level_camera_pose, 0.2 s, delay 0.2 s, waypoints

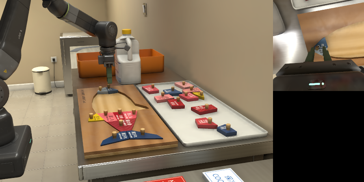R -131 349 1302, 0 100 0, 16 0 -99, 27. Base. Camera 417, -1 30 95, 100 2 0
R467587576500600500516500401027 B500500500

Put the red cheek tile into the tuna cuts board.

R483582558500600500516500401027
